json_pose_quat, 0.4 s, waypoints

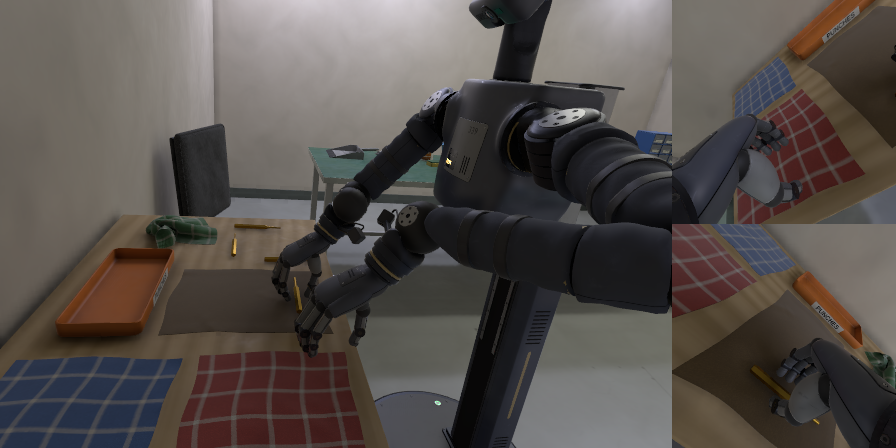R 443 17 822, 0 0 -100, 99 13 0, 28, tips 15 25 124, 21 68 125, 4 68 125, -12 69 121, -28 71 109. L 412 266 892, 0 0 -100, -100 0 0, 52, tips 15 -14 124, 21 -81 125, 4 -81 125, -12 -81 122, -27 -83 109. Base. Camera 529 771 1279, -19 -91 -36, -98 16 9
{"right": {"position": [0.443, 0.017, 0.822], "rotation": [0.000, -0.658, -0.753, 0.001], "gripper": 0.028, "thumb": [0.015, 0.025, 0.124], "index": [0.021, 0.068, 0.125], "middle": [0.004, 0.068, 0.125], "ring": [-0.012, 0.069, 0.121], "little": [-0.028, 0.071, 0.109]}, "left": {"position": [0.412, 0.266, 0.892], "rotation": [0.001, -0.705, 0.709, 0.000], "gripper": 0.052, "thumb": [0.015, -0.014, 0.124], "index": [0.021, -0.081, 0.125], "middle": [0.004, -0.081, 0.125], "ring": [-0.012, -0.081, 0.122], "little": [-0.027, -0.083, 0.109]}, "base": [0.000, 0.000, 0.000]}

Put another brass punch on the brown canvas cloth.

{"right": {"position": [0.443, 0.010, 0.849], "rotation": [0.000, -0.640, -0.769, 0.001]}, "left": {"index": [0.021, -0.080, 0.125], "middle": [0.004, -0.080, 0.125]}, "base": [0.000, 0.000, -0.001]}
